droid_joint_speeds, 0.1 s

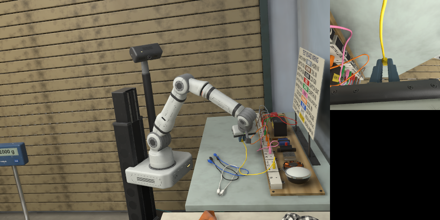R joints 7 29 91 32 90 40, 541 63 892, -36 58 -73, -83 -55 -3, 11. Torso joints 307. Base. Camera 1146 -1566 1534, -53 81 -25, 85 51 -12

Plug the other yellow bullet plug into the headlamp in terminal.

[0.12, -0.04, -0.54, -0.51, -0.02, -0.43, 1.00, 0.000, 0.000, 0.000, 0.00]
